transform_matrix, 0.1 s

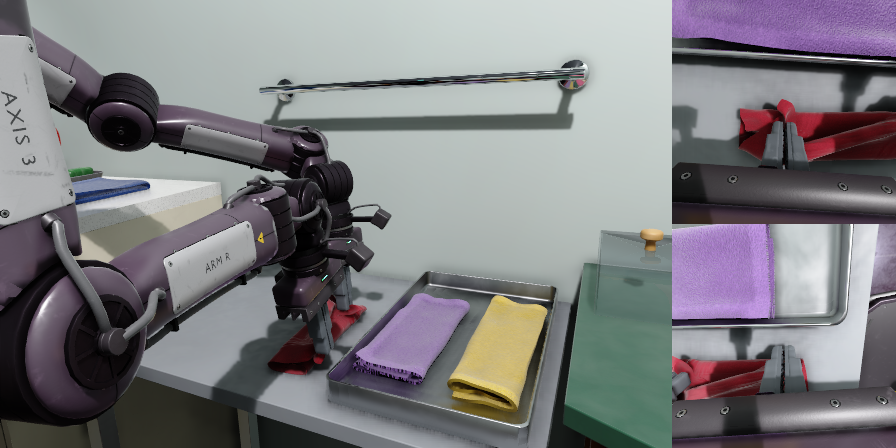R 452 -68 769, 19 0 -98, -91 -38 -18, 2. L 583 31 761, 3 -10 -99, -94 -33 0, 2. Base. Camera 49 -569 1104, 64 73 -25, 75 -66 -4
right matrix: 0.375 -0.908 0.189 0.452 -0.925 -0.381 0.003 -0.068 0.070 -0.176 -0.982 0.769; gripper: 0.002
left matrix: 0.330 -0.943 0.032 0.583 -0.938 -0.332 -0.102 0.031 0.107 0.004 -0.994 0.761; gripper: 0.002
base: 0.000 0.000 0.000

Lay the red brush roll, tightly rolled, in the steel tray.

right matrix: 0.375 -0.908 0.189 0.453 -0.924 -0.381 0.002 -0.068 0.070 -0.176 -0.982 0.769; gripper: 0.004
left matrix: 0.331 -0.943 0.034 0.583 -0.938 -0.332 -0.101 0.031 0.106 0.002 -0.994 0.761; gripper: 0.012
